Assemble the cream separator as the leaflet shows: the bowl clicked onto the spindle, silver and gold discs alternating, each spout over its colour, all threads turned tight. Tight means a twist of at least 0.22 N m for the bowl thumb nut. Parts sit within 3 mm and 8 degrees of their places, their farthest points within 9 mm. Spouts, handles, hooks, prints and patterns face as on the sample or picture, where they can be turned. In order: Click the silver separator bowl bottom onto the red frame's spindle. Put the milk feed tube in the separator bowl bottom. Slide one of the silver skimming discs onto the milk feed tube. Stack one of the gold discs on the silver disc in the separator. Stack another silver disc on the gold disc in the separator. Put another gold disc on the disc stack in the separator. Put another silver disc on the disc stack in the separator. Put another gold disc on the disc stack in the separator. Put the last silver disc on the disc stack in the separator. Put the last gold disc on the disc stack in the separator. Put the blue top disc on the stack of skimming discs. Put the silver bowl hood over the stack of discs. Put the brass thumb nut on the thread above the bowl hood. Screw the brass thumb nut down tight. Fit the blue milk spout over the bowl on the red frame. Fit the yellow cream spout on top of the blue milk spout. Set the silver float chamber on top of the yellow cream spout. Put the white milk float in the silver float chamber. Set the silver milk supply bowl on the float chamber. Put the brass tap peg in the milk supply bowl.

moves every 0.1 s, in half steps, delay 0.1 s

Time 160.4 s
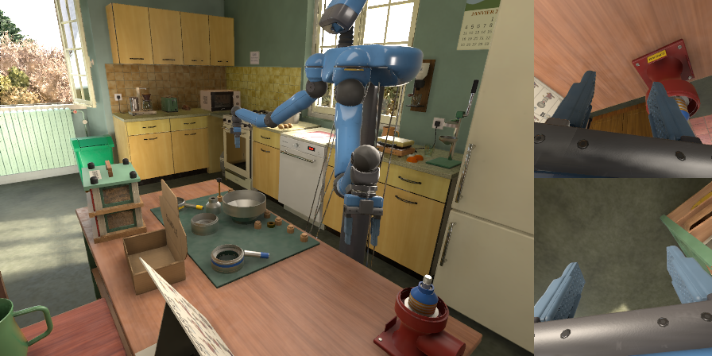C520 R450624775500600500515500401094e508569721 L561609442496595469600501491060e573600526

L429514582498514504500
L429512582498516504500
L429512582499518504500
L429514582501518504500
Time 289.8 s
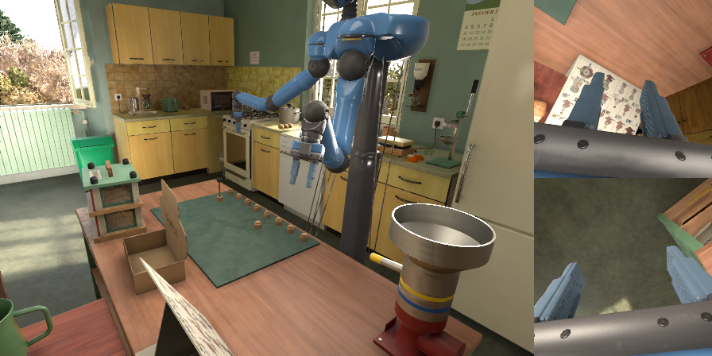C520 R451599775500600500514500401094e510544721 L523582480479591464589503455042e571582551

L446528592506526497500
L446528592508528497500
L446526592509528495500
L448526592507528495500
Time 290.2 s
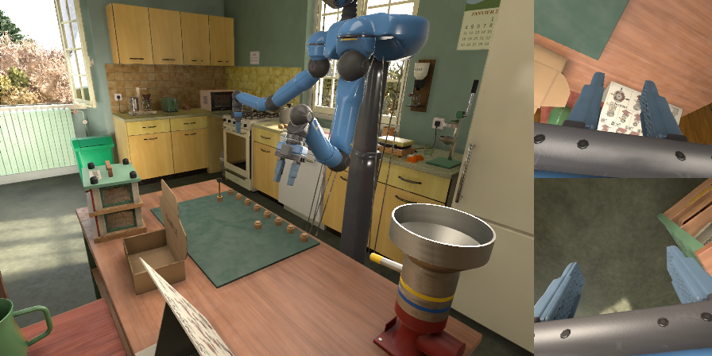C520 R451599775500600500514500401094e510544721 L511588501476593473578503438042e573583557

L448528592507530495500
L448528592509530493500
L448528592507528493500
L446528592505528493500
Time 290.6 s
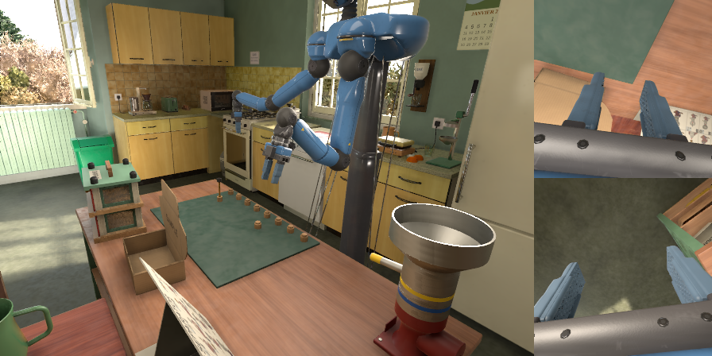C520 R451599775500600500514500401094e510544721 L501594518476595482565502424042e574583559

L446528592505528491500
L448528592505528491500
L448528592505526491500
L448526592505526491500
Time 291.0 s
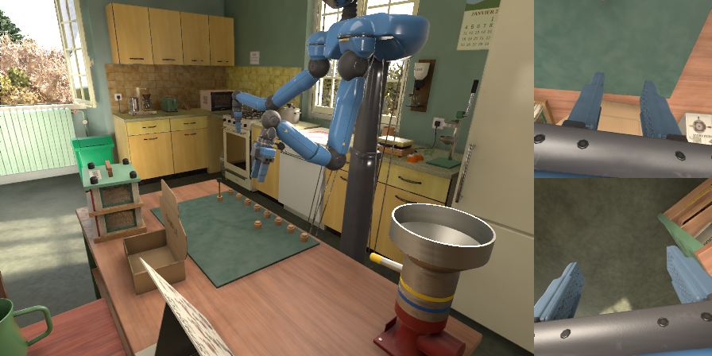C520 R451599775500600500514500401094e510544721 L490600539479597489548500412042e569583560

L448526590503524490500
L448526590501524492500
L446526592501524496500
L446526592502522500500
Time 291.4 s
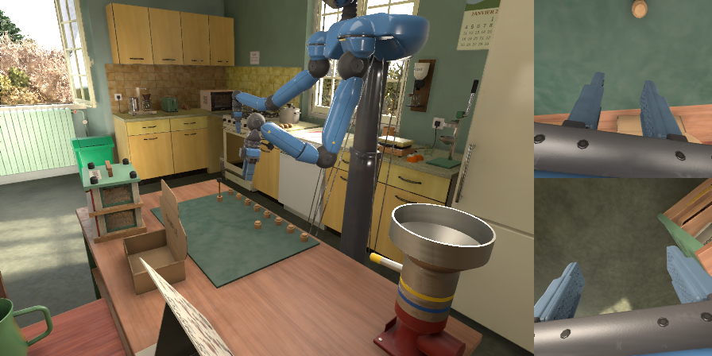C520 R451599775500600500514500401094e510544721 L477606562485599494528499404042e557581564

L446526592501520504500
L446526590501520504500
L444524590502520502500
L444524592502518502500
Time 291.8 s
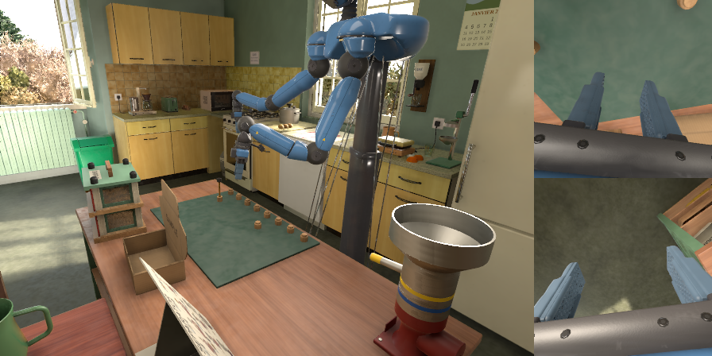C520 R451599775500600500514500401094e510544721 L467612579484599497515499401042e551579568

L444526592502516502500
L444526590502516502500
L446524590502516502500
L446524590501514504500
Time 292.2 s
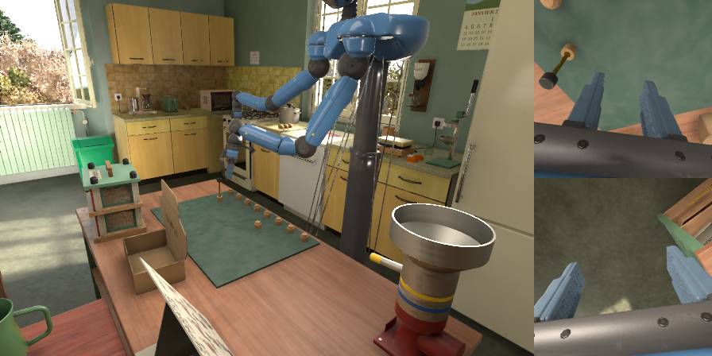C520 R451599775500600500514500401094e510544721 L455618600482598499501499400042e540573576

L446528590501514504500
L449528584502514502500
L459524567502510502500
L470518549502508502500
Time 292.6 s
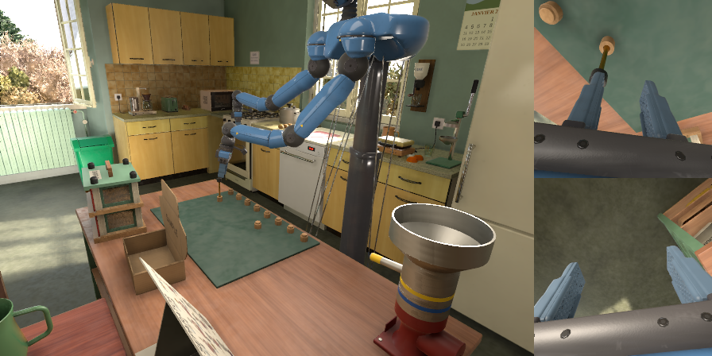C520 R451599775500600500514500401094e510544721 L443624619481598501491500400042e528563586

L483508524
L495500507
hold
L500498498500500500500
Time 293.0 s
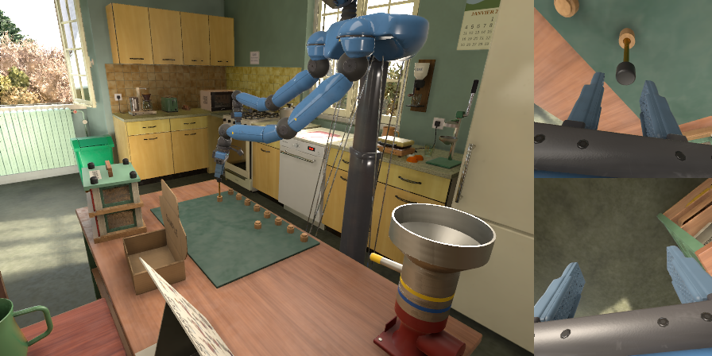C520 R451599775500600500514500401094e510544721 L439626626480598503487500401042e522558590

hold
L500502500
L500520498
L499536496
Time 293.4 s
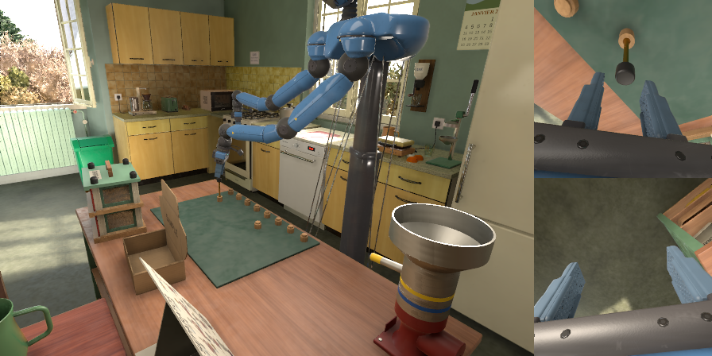C520 R451599775500600500514500401094e510544721 L439627626480598503487500401042e522558590

L499538496
L500532498
L502520498
hold
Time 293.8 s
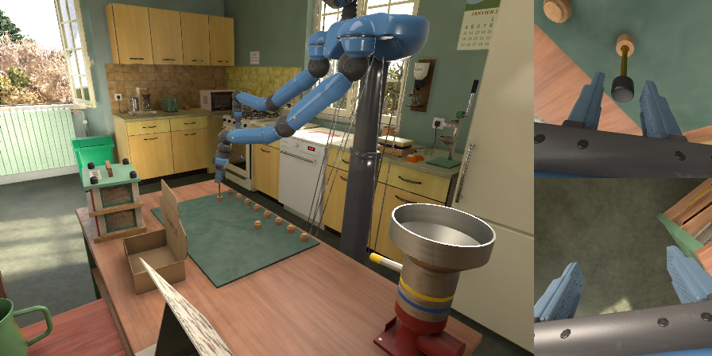C520 R451599775500600500514500401094e510544721 L439635625481598503487500401042e520555591

hold
L500498500500500500471
hold
hold
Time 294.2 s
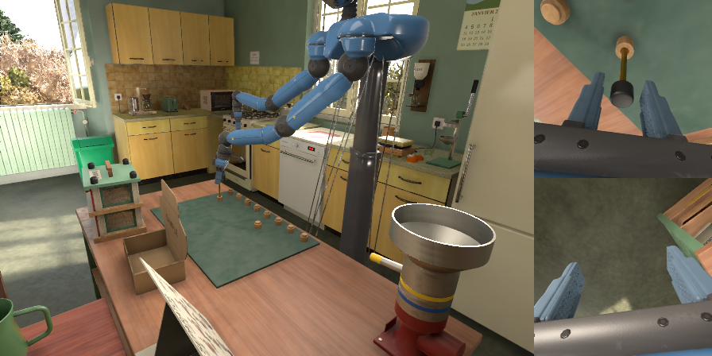C520 R451599775500600500514500401094e510544721 L439635625480598503487500401035e520555591

hold
hold
hold
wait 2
L500472500
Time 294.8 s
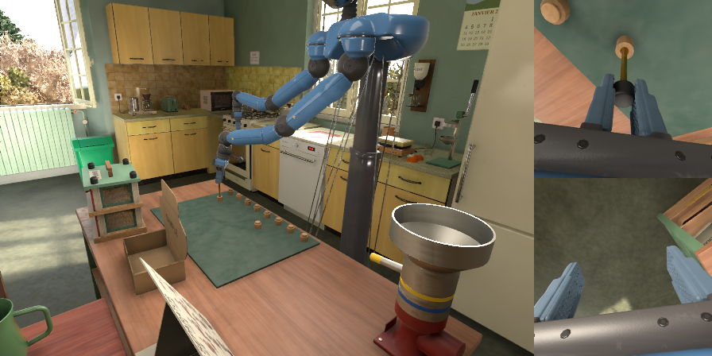C520 R451599775500600500514500401094e510544721 L439635625480598503487500401022e520555591

L500446498
L502436484500498500500
L504436466500496500500
L506448438500494500500
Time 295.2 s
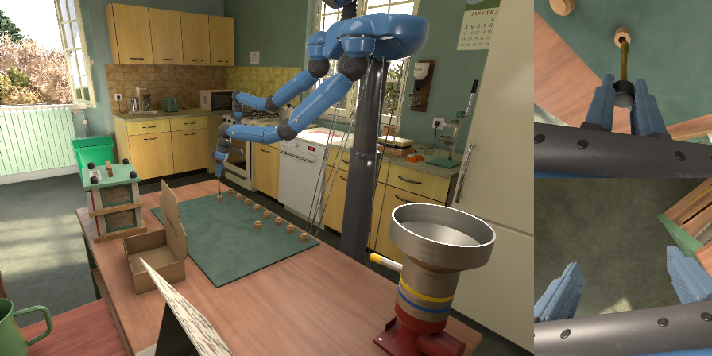C520 R451599775500600500514500401094e510544721 L439622622480598502488500401022e524560587

L509462412500490500500
L511470399500488500500
L513470395500488498500
L516470393498488498500
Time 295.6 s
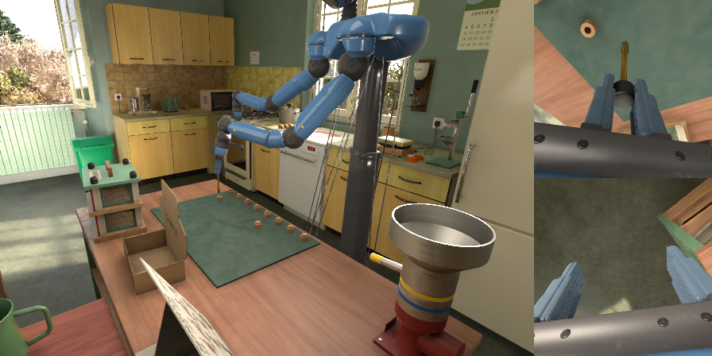C520 R451599775500600500514500401094e510544721 L441615604480598502495501400022e529566580

L517468395498486500500
L519468398498486500500
L521470396500486500500
L521470396500486500500
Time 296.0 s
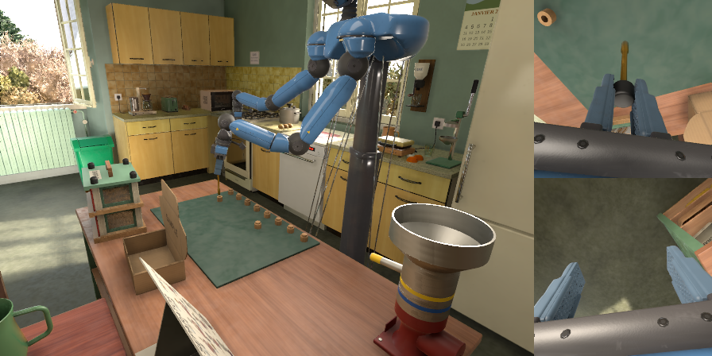C520 R451599775500600500514500401094e510544721 L445608580480598499505500400022e533570571

L523468396498484500500
L527468399498482500500
L529468399500482500500
L531466401500482500500
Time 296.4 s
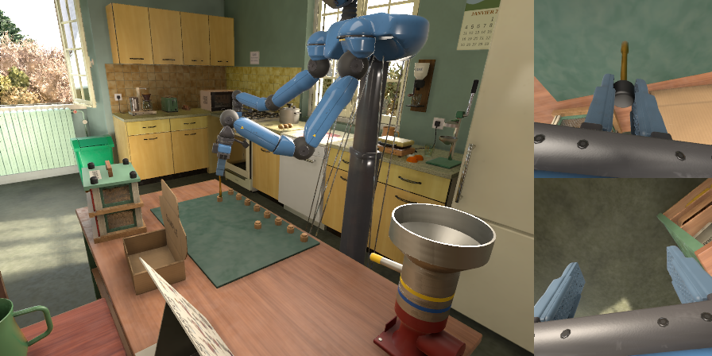C520 R451599775500600500514500401094e510544721 L451601557480598497518500402022e537573562

L535466402498482498500
L537466402498480500500
L537466402499478504500
L536466404497478508500
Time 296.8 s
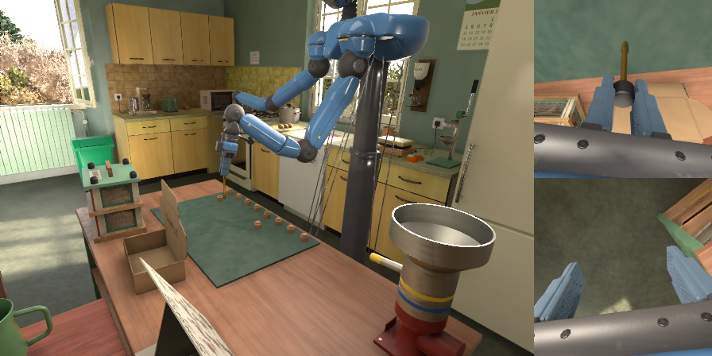C520 R451599775500600500514500401094e510544721 L459593535480598494532501405022e539574555

L539464402495476511500
L542464405494476513500
L544464407495476511500
L546464407495474511500
